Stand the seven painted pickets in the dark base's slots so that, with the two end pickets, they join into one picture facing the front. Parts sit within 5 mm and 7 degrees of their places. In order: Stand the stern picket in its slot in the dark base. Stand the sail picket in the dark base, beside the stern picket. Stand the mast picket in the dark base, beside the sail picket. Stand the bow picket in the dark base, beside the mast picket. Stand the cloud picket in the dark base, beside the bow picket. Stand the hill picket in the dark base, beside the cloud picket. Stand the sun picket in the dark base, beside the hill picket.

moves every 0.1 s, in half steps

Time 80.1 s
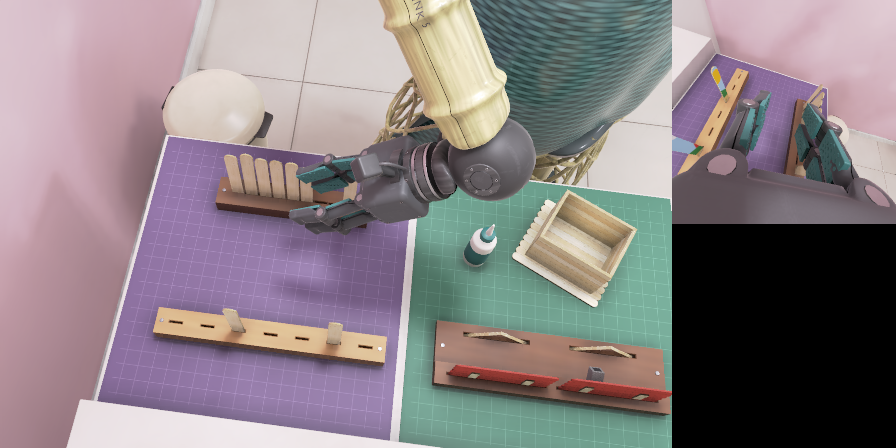C567 R503679331423563509512500599045e491565402

R519500403e523524436
R518502401499498498500e523528438
R520502400e523530438
R518508407497498499500e524532439
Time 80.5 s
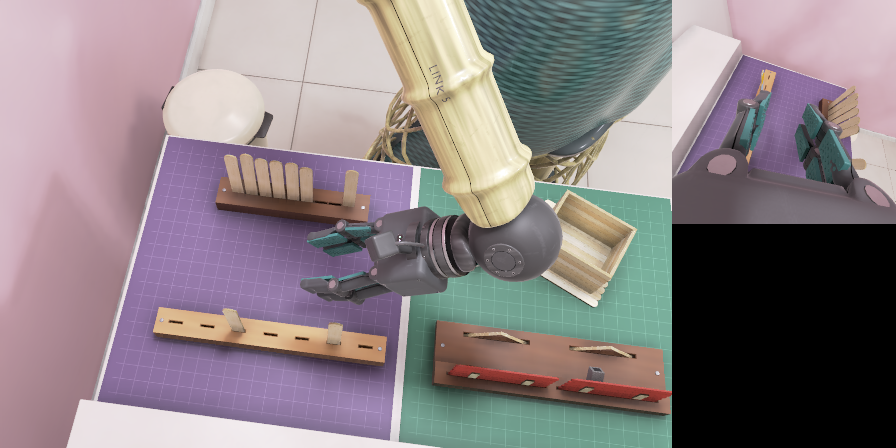C567 R506679312424564509512499599045e496571388

R516520419e520534441
R512532442499500498500
R506542470
R501542491
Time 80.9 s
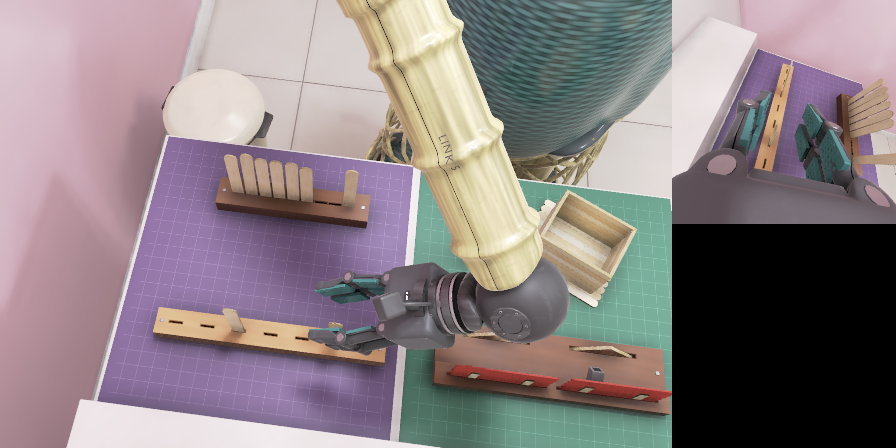C567 R509686299425565510512499599045e499578376

R500528500498498501500
R502516499
hold
hold
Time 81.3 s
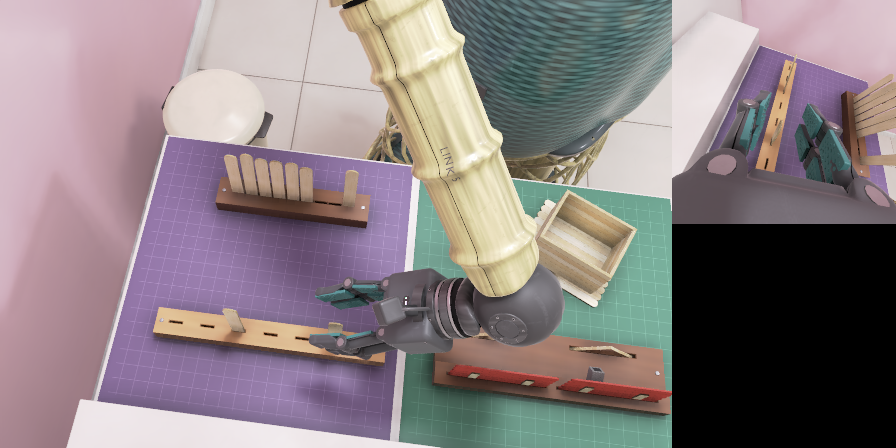C567 R509689298424565509511500599045e500580374

hold
hold
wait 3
R501500502500500500460
R501500502500500500460
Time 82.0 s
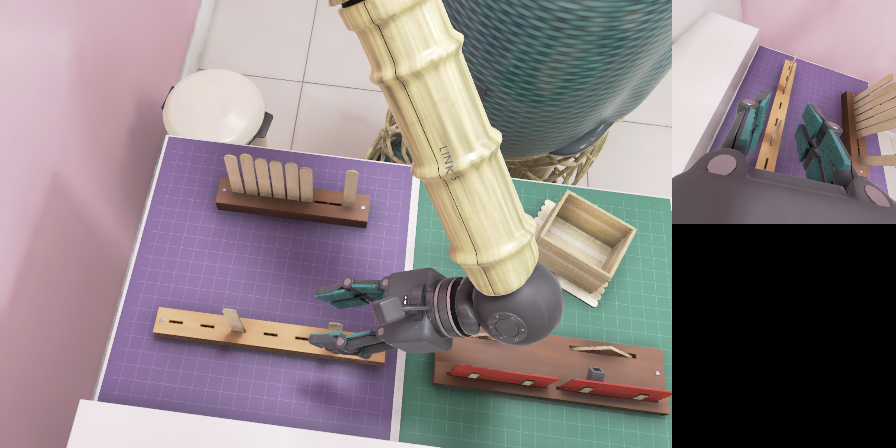C567 R509689299424565509511500599044e500580374

R500500500500500500460
R500500500500500500471
hold
hold
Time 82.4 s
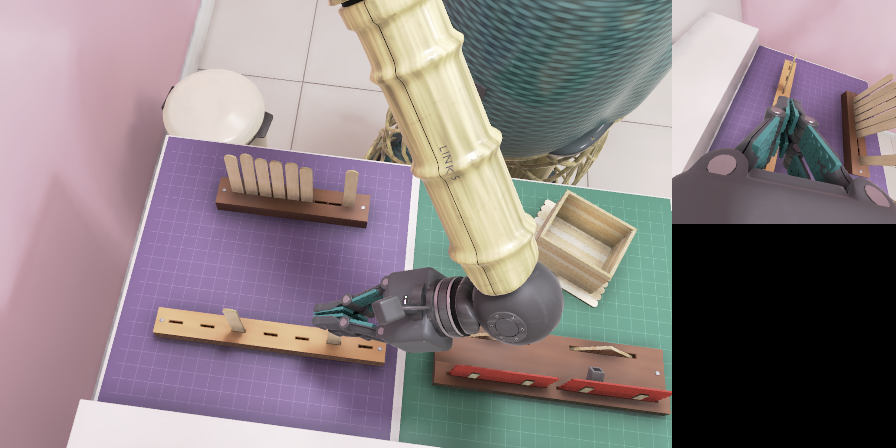C567 R509689299424565509511500599001e500580374

R500494500
R500484500e494496507
R501470502e493490515
R500454504e497482525
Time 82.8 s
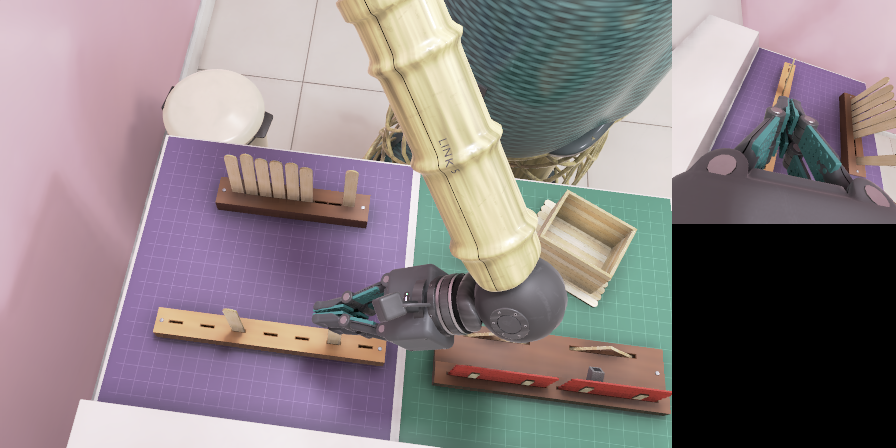C567 R509686299424565509511500599001e499578376

R498452522e495474536
R492470552e486470546
R487490578e479470553
R486498591e475470557
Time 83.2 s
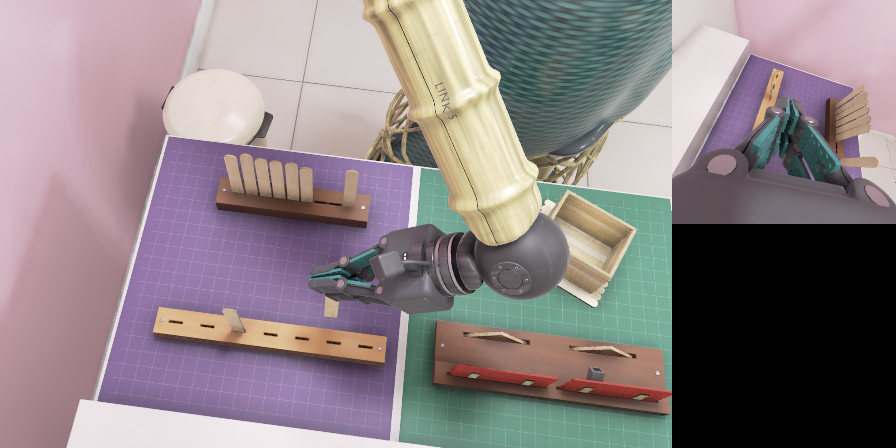C567 R507679309424565508511500599001e497572386

R488500599e473472559
R487502601e474474561
R487504599e476476561
R488504597e478478560
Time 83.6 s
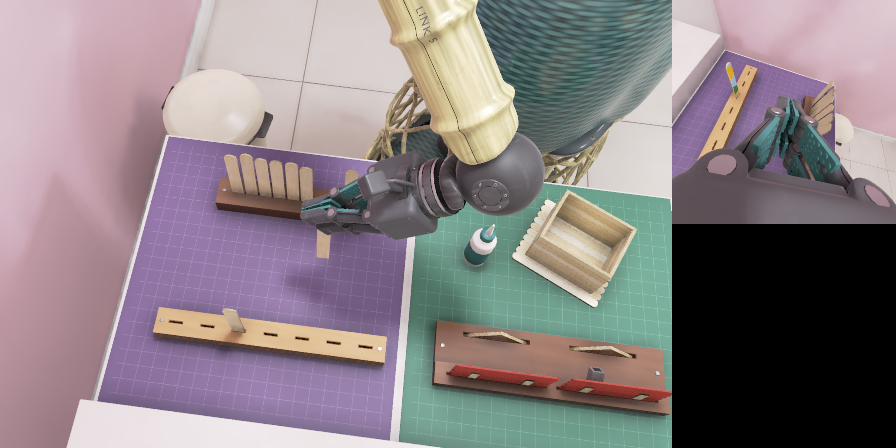C567 R505679328424565508510500599001e491566400

R491504589e482482554
R497508576e486488542
R499510558e491492527
R501510542e496496517
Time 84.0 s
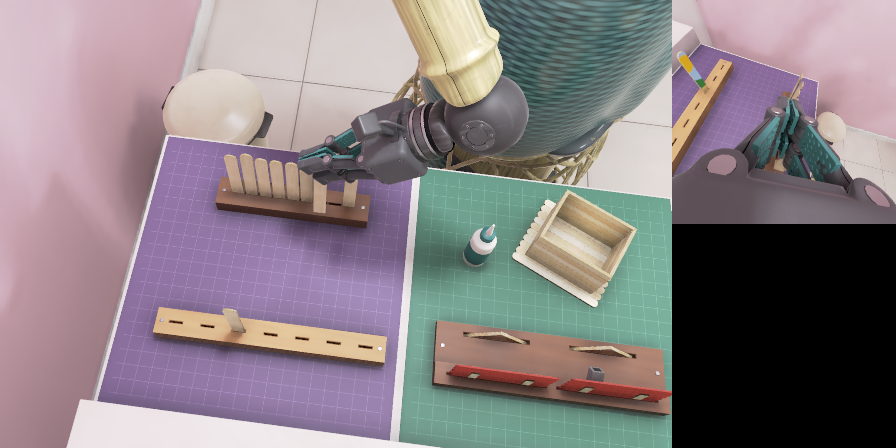C567 R503681347424565508511500599001e488563410

R502510527
R501508515
R501506504
hold
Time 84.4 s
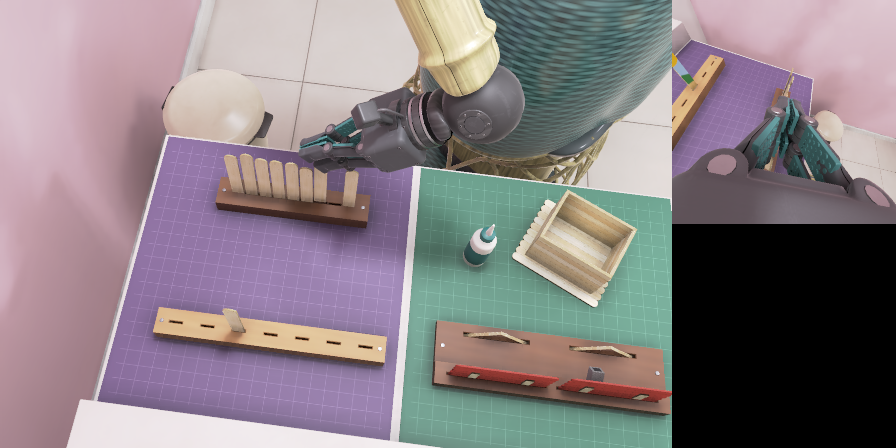C567 R503683352424565509511500599001e488563411

hold
hold
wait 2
R501502502
R503506501
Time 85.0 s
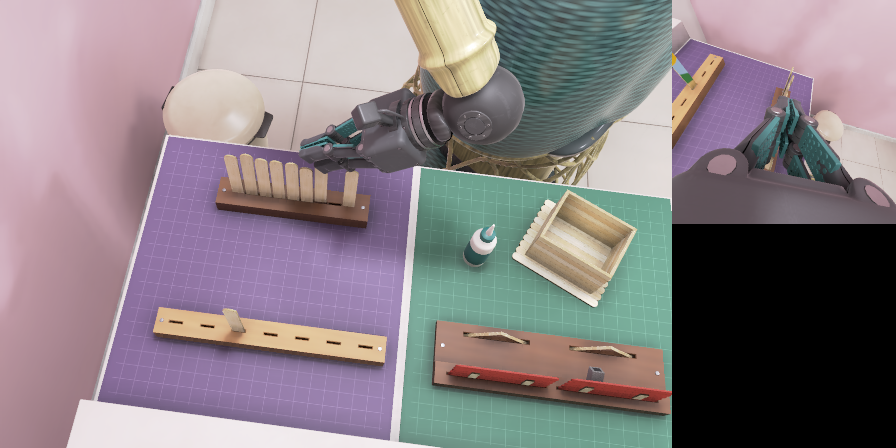C567 R503684352424565509511500599001e488563410

R502510499
R500512500
R500516500
R500520500
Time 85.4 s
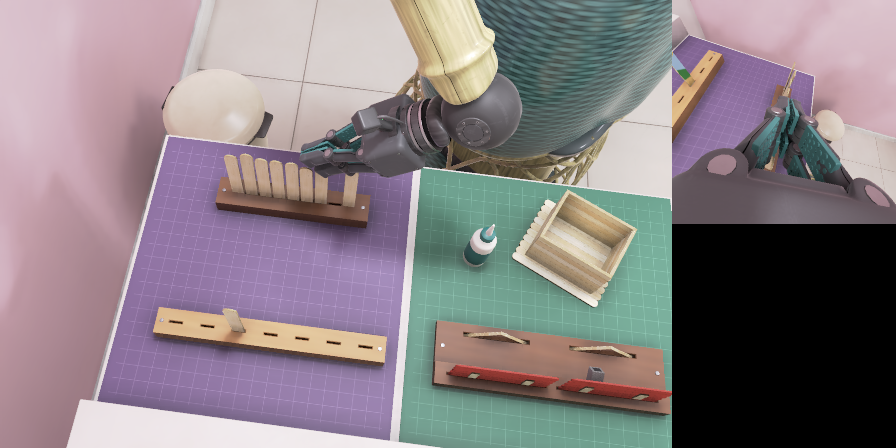C567 R504687352424565509511500599001e488563408

R500518500
R500514500
R500508500e495506491
hold
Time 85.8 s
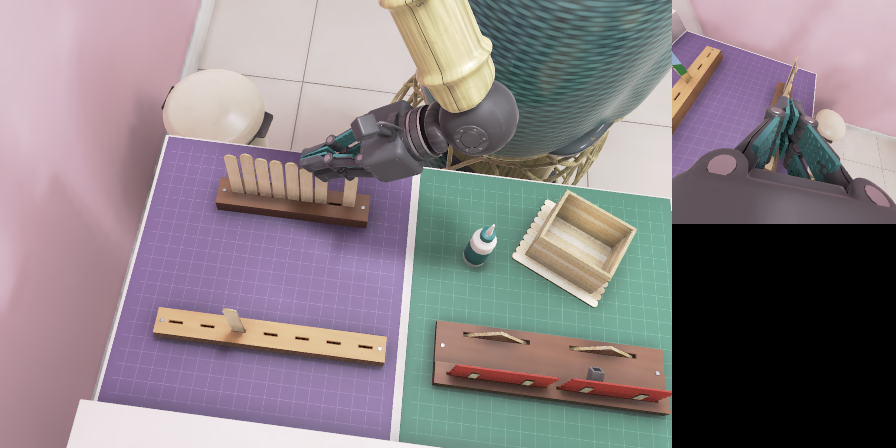C567 R503689352424565509511500599001e488565405

hold
R500500500500500500510
hold
hold
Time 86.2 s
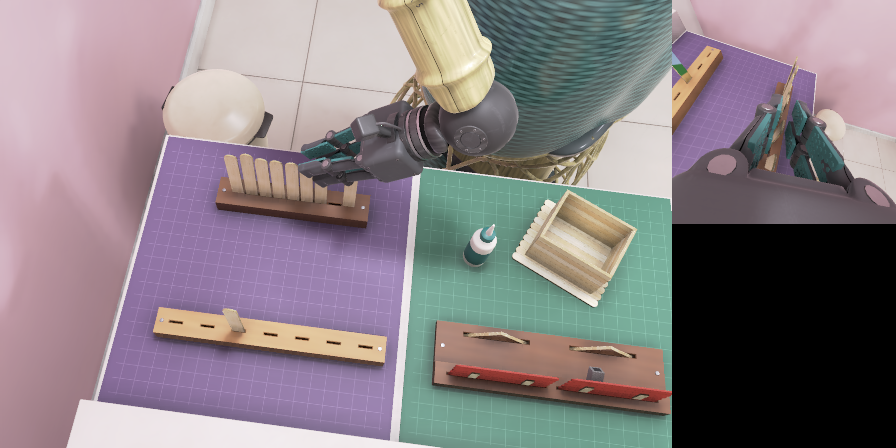C567 R503689352424565509511500599016e488565405

hold
R502498499500500500507
R502490499
R500478500500500500519
